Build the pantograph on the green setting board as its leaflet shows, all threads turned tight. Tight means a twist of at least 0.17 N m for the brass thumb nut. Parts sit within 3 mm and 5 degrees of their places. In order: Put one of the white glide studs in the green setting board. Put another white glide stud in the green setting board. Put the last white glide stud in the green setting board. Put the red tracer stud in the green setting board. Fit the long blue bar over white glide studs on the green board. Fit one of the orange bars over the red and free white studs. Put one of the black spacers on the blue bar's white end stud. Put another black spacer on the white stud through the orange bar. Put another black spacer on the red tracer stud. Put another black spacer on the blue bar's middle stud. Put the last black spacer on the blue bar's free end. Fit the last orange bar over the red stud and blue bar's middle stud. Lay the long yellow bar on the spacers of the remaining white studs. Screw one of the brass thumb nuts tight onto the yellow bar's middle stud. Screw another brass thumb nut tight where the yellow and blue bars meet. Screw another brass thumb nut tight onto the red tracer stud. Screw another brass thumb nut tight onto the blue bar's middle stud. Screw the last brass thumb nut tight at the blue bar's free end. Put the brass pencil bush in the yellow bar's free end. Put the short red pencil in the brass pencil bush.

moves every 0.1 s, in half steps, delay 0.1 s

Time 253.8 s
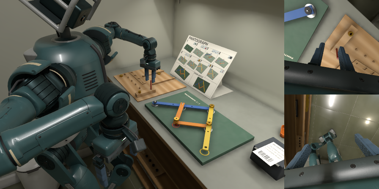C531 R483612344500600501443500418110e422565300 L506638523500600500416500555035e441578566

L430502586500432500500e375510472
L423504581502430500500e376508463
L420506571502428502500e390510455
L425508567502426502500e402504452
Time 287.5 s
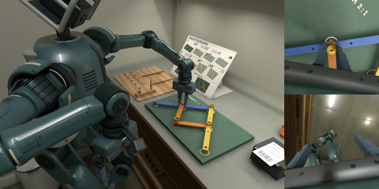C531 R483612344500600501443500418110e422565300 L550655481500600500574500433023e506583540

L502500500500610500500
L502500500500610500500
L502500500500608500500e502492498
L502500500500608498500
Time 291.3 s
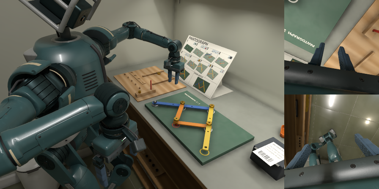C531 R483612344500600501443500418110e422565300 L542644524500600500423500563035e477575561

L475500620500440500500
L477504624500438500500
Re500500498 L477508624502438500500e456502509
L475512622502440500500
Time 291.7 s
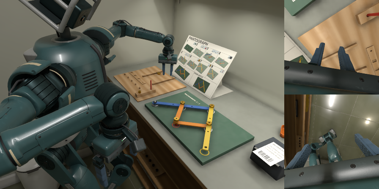C531 R483612344500600501443500418110e422565300 L536644551500600500402500521035e464574565

L475516620500442500500
L475524620502444500500
L478530614502446500500
L482538600502454500500
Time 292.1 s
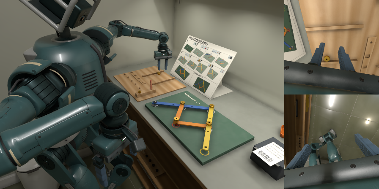C531 R483612344500600501443500418110e422565300 L530648578499600500403500476035e458574566

L486544577502466500500
L491544547502478500500
L497536522500490498500
L499520508
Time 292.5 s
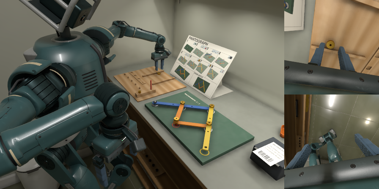C531 R483612344500600501443500418110e422565300 L527656595499600501413499450035e463574566

L500506502
hold
hold
L500516500
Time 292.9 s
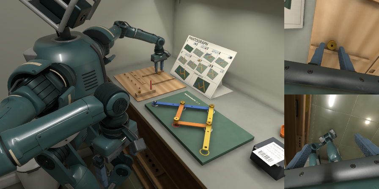C531 R483612344500600501443500418110e422565300 L526659597500600501414500449035e464575565

L500530500
L500530498
L500520498
hold
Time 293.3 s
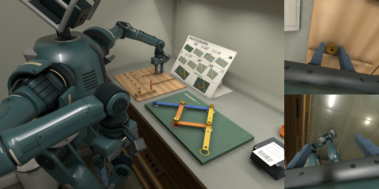C531 R483612344500600501443500418110e422565300 L526665596500600501414500449035e467575565

L500502500
hold
hold
L500500500500498500465
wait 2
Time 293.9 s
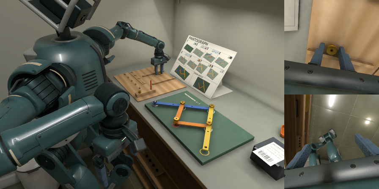C531 R483612344500600501443500418110e422565300 L526665596500600501414500449034e467575565

hold
hold
hold
L500486500
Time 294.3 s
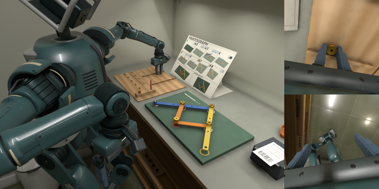C531 R483612344500600501443500418110e422565300 L526665596500600501414500449024e467575565

L500462500
L497444479500494502500
L492438446500480502500
L489444415500466500500e440496509
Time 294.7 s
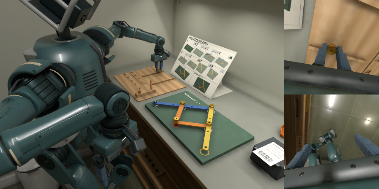C531 R483612344500600501443500418110e422565300 L526656593499600501416500445024e463574566

L485458390500454500500e444498508
L485474378498448502500e461498504
L485484372498446502500e476498500
L483490372498444502500e488500500
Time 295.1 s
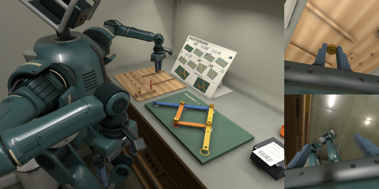C531 R483612344500600500443500418110e422565300 L523648569500600501440501420024e451573567

L484494370498444500500
L483498372498444500500
L483500372498444502500
L483502372498444502500
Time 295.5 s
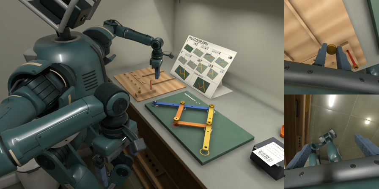C531 R483612344500600500443500418110e422565300 L520647541501600501479502402024e451573567

L483504374498444502500
L483506372498444500500
L485508374498444500500
L486512382498448500500
